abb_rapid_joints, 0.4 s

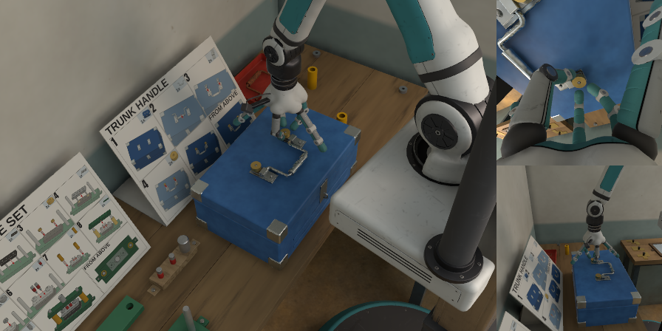R joints 3 31 125 -1 24 71, 472 -24 182, -1 -1 -100, 29 -96 1, 29, tips 0 -23 147, 113 -37 129, 13 18 146, -13 18 147, -112 -36 130. Torso joints 861. Base. Camera -197 744 1213, 48 -45 -75, -73 -68 -5
MoveAbsJ [3.1,31.1,125.4,-1.3,23.7,71.0], vmax, fine, tool0;
g_MoveTo 28.8;
Set_thumb [0.0,-22.7,146.8];
Set_index [113.1,-36.8,128.8];
Set_middle [13.0,18.2,146.4];
Set_ring [-13.3,17.8,146.5];
Set_little [-111.8,-36.0,130.2];
Set_torso [860.5];
Set_base [0.0,0.0,0.0];

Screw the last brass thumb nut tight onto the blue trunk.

MoveAbsJ [3.2,31.6,125.2,-1.0,23.3,42.5], vmax, fine, tool0;
g_MoveTo 29.3;
Set_thumb [0.0,-22.9,146.8];
Set_index [113.0,-37.0,129.0];
Set_middle [13.0,18.1,146.8];
Set_ring [-13.7,18.2,146.7];
Set_little [-113.1,-36.4,129.4];
Set_base [0.1,0.0,0.0];
